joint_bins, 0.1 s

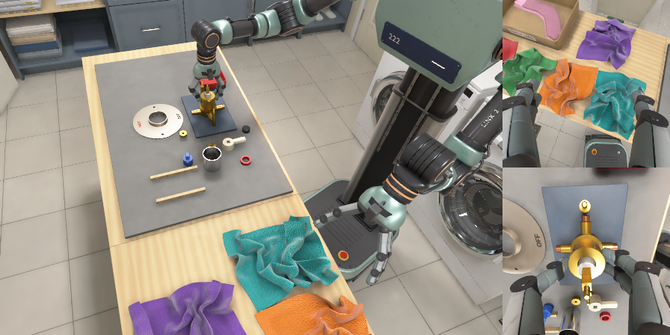R joints 10 42 88 41 -98 -165, 460 -483 99, 0 0 -100, -96 28 0, 42, tips 0 -30 145, 12 29 147, -12 29 146. L joints 24 0 113 0 -102 90, 603 238 279, 58 0 -82, 0 -100 0, 126, tips 0 75 145, 12 -74 147, -12 -74 147. Torso joints 792. Base. Camera 994 346 933, -43 -46 -78, -78 62 7

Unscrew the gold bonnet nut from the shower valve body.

129 127 127 128 127 149 90 128 127 128 128 129 128 128 129 128 128 128 128 128 128 128 255 128 128 128 128 128 128 128 128 128 128 128 128 128
